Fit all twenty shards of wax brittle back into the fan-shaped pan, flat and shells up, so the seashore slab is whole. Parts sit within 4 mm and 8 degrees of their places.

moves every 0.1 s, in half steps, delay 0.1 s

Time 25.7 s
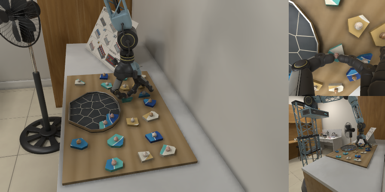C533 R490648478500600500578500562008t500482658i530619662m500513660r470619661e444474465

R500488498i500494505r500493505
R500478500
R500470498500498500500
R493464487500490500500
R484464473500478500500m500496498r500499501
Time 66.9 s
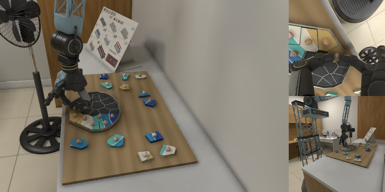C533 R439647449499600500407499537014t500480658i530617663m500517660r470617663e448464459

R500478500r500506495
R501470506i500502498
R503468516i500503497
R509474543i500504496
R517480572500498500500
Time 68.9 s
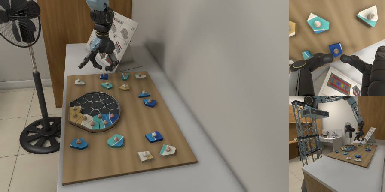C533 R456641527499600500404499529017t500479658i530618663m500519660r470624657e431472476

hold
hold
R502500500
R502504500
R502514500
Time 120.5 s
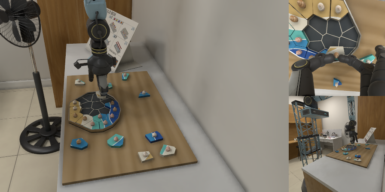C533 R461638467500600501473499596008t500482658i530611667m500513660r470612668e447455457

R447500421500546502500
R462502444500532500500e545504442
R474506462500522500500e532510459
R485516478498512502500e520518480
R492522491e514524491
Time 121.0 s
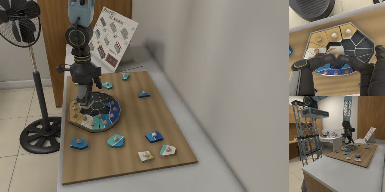C533 R451639450501600501505499600008t500482658i530611667m500513660r470612668e459455442

R500524498e510526498
R500522498e506522501
Re504512499
hold
hold
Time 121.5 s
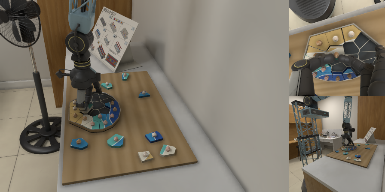C533 R451644450500600501506499600008t500482658i530611667m500513660r470612668e461460441

R500500500
hold
hold
R500500500
R500500502
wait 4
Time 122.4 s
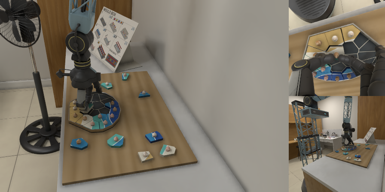C533 R451644450500600501506499600008t500482658i530611667m500513660r470612668e461460441

R500502500502500500500
R500504502
R500506500
R500508500
R498510498
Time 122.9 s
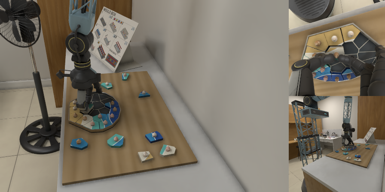C533 R451645450500600501506499600008t500482658i530611667m500513660r470612668e462461440

R499510496
R499510496
R498508498
hold
hold
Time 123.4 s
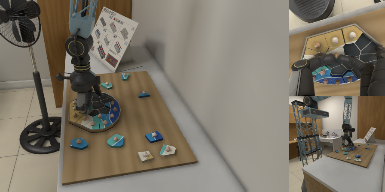C533 R450647450500600501506499600008t500482658i530611667m500513660r470612668e463464440

hold
Rt500502499m500498499r500503498
Rt500501500m500499500r500501499
Rt500499500m500501500r500501500
hold
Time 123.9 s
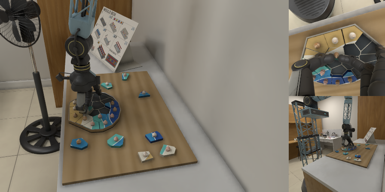C533 R450647450500600501506499600008t500482658i530611667m500513661r470612667e464464440

Rt500498500m500502500r500499501
Rt500498500i500502498m500503500r500501499
Rt500499500i500508494r500507495
Rt500501500i500510492r500508493
Rt500499500i500509494m500502500r500510492
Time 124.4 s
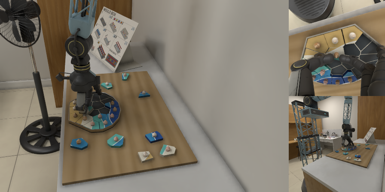C533 R450647450500600501506499600013t500480658i530615664m500516660r470615665e464464440

Rt500498500i500506495m500503500r500507494
R500496498i500504497r500505496
R500486498
R502476498500502500500i500504496r500502498
R507470496500504500500i500502498
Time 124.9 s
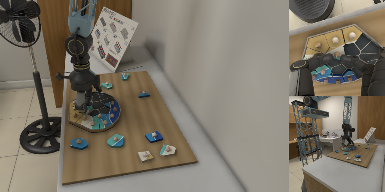C533 R450645450500600502506498600017t500479658i530623658m500519661r470624658e463463439

R514470487500512500500
R531476469500526500500i500503497r500502498
R551484449500542500500r500503497
R573492428500560500500
R585498417500570500500
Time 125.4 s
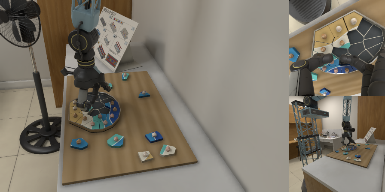C533 R458640443500600501528499596017t500479658i530622659m500519661r470622659e465456433

R590500412500576500500
R588500411500576500500
R590500412500576500500
R590500412498576500500
R590500412498576500500
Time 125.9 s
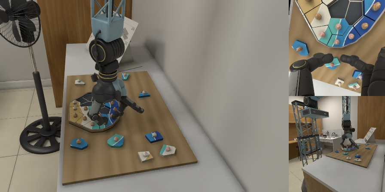C533 R481639421500600501582499557017t500479658i530622659m500519661r470622659e474455413

R589500415500574500500
R590500412500574498500e498522523
R589500415500572498500
R579502429500564498500
R563506440500552498500
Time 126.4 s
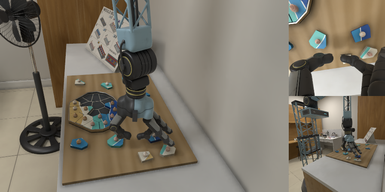C533 R504639399500600501600500495017t500479658i530622659m500519661r470622659e474460417

R542508457500536498500
R527506472500522498500
R512504489
R504500497498502500500
R500500500
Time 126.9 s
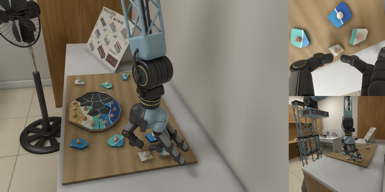C533 R513641391500600501596500471017t500479658i530622659m500519661r470622659e475466418

hold
hold
R500510500
R498520500
R498528500
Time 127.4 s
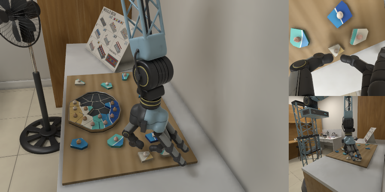C533 R513642391500600500596500471017t500479658i530622659m500519661r470622659e475467419

R498530500t500502500i500502498m500498500r500502498
R500526500t500505500m500494500
R500518500e502518502
R500508500t500505500i500503497m500494500r500503497
R500502500t500504500m500494500
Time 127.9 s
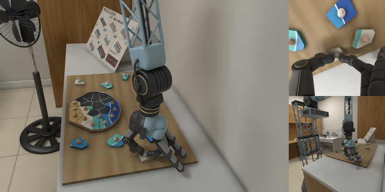C533 R512648391500600500596500472009t500482658i530621660m500514661r470621660e476473418

Rt500499499m500498499
Rt500500498i500501499m500496497r500501499
R500502500i500499501r500499501
Rt500503499i500498501m500496498r500498501
Ri500498501r500498501
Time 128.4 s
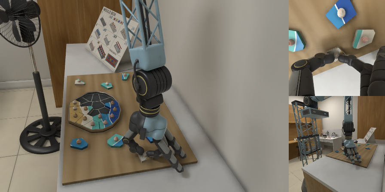C533 R513648391500600500596500471008t500482658i530619662m500513660r470619662e476473419

R500494500
R500488500i500494504r500494504
R500476500
R498468500
R491464508500488500500i500497502r500497502
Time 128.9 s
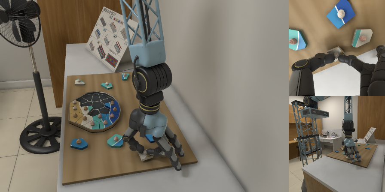C533 R512645391500600500596500472008t500482658i530613666m500513661r470613666e476471419

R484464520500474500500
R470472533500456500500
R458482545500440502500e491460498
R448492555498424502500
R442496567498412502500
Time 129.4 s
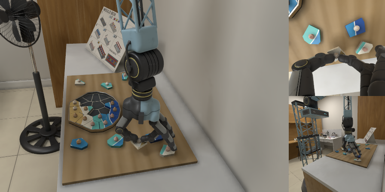C533 R506638399500600500600500506008t500482658i530611667m500513661r470611667e474461417

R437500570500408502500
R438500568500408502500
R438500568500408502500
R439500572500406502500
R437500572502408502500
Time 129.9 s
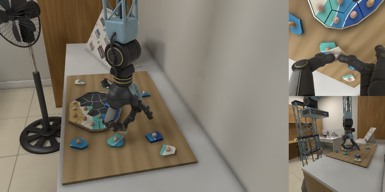C533 R490638416500600500563500577008t500482658i530611667m500513661r470611667e473455415

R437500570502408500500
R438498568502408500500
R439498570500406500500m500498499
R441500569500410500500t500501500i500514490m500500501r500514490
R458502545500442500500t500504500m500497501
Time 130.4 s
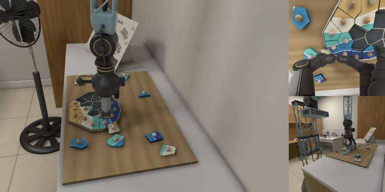C533 R474638433500600501485499599001t500485657i530611667m500509659r470611667e469454425

hold
Rt500505500
R502500498500500500500t500500501i500502498m500503500r500502498
R502500498501506504500t500496500m500506500
R507498493502516508500t500492500m500509499
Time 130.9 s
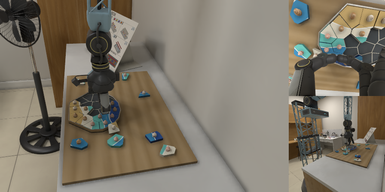C533 R470638437500600501467499594000t500488658i530623659m500510660r470623659e466454431

R518498478503532516500t500492500i500503497m500508500
R524498467504548522500t500494500i500503497m500506500r500503497
R530498457508562529500e544512403
R534500454513572532500e546518387
R535500450519576533500e546524374
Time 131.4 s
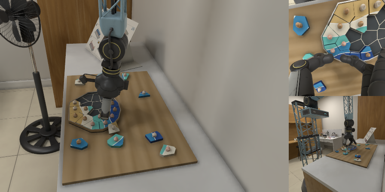C533 R475638431484598507506493600016t500479658i530622659m500519660r470622659e472455418

R532502449522578530500e540528374
R531504451526576525500e533532381
R526510456524568520500e528538376
R522514465521554514500e522538377
R513516475516538509500e514534399
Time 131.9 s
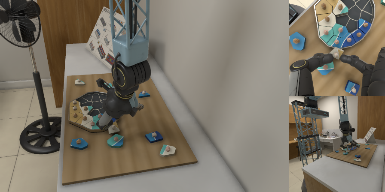C533 R483638420477589538565485574017t500479658i530622659m500519660r470622659e481462389

R507512486511522504500e507524435
R502506498504510501500e503514467
hold
hold
hold
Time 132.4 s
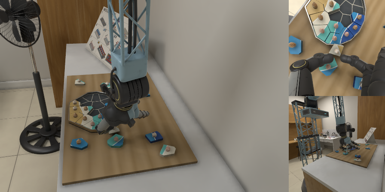C533 R484640418481586547576483563017t500479658i530622659m500519660r470622659e483467374

hold
R499508504502500502500
R498516509503500504500
R496524511503500504500
R496524513t500503500i500502498m500498500r500502498
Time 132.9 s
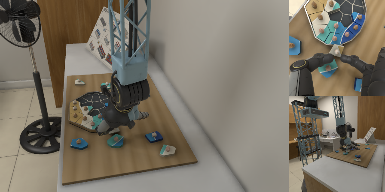C533 R484642419479585548576483563017t500479658i530622659m500519660r470622659e484469374

R494520511t500506500m500495500
R496514509502502500500
R499508506i500503497m500495500r500503497
R500502502t500504500m500495500
Rt500500499i500503497m500498499r500503497
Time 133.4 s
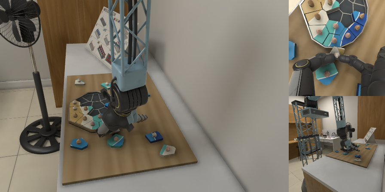C533 R483646421479585549577483562008t500484658i530621660m500515661r470621660e484474374

Ri500500499m500497498r500500499
Ri500499501r500499501
Rt500503498i500499501m500496498r500498501
Rt500503499i500499500
R500494500r500499500
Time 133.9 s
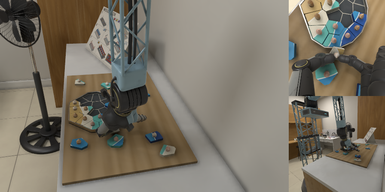C533 R483646421479585549577483562008t500483658i530618663m500514660r470617663e484474374

R500488500i500499501r500494504
R500478500i500494504
R498470502500498500500
R492466510496486499500i500498502r500497502e492460542
R484466522493472497500i500498501e489458576
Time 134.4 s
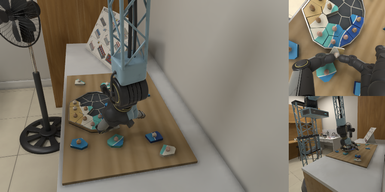C533 R483641421479585549576482563008t500483658i530611667m500514660r470612667e484470374

R472472542491454494500e486460593
R460480555488440490500i500502498e483466597
R450488565485428487500e479472606
R447494570486420482500e472478622
R442498577488416480500e463480632
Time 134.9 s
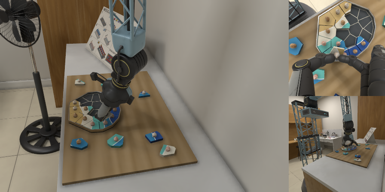C533 R473636432468591527536485592008t500483658i530610669m500514660r470611668e480461394

R440500577489414478500e454480636
R440498575493416477500e445480633
R439496572498420478500e440478626
R441498569500422478500e433482624
R442500565502426479500e430484616
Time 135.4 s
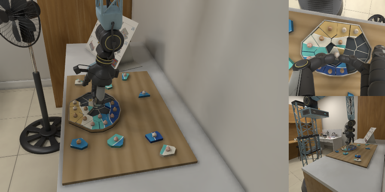C533 R458636450477597501463491593008t500483658i530611668m500514660r470611668e469456426

R445498562504430481500e425486611
R448498555507434482500
R450498553509436484500
R454500546509444486500
R466502535508456488500
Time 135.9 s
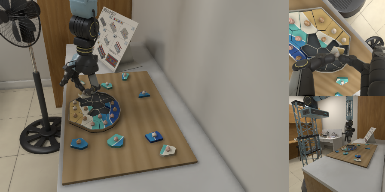C533 R445636465494600498416496555008t500483658i530611668m500514660r470611668e450453453

R480508520505472493500
R490518510504486497500
R496524503502494498500
R500526500
R498518500
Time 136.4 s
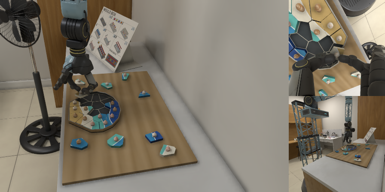C533 R442640469499600500408499538008t500483658i530611668m500514660r470611668e439455465

hold
hold
R502500500
hold
R500502500
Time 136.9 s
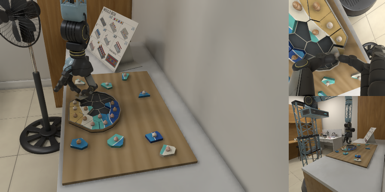C533 R442642469499600501408499538008t500483658i530611668m500514660r470611668e438458467

R502506498
R502510498
R504512497500498500500
R502510500
R502510500
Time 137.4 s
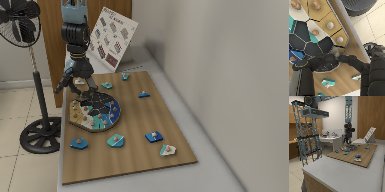C533 R442644468499600500407499538008t500483658i530611668m500514660r470611668e439459467

R500510500
R498510500
R498510500
R498510500
hold
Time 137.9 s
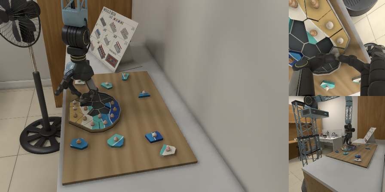C533 R442647469499600500407499538008t500483658i530611668m500514660r470611668e439462467

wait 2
Rt500502499i500503498m500498499
Rt500501500i500501500m500499500
Rt500499500m500501500
hold
Rt500498500i500498501m500502500
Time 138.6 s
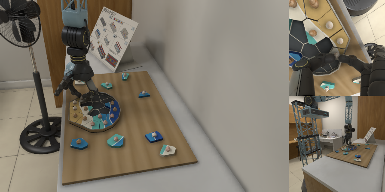C533 R442647469499600501407499538008t500483658i530611668m500514660r470611668e439463468

Rt500498500i500497502m500502500
Rt500497500i500498502m500503500r500501499
R500498500t500497500i500508495m500503500r500507495
R500492500i500512491r500510493
R500484500r500510493
R498474502i500509493r500507494
R497468507i500505495r500505496
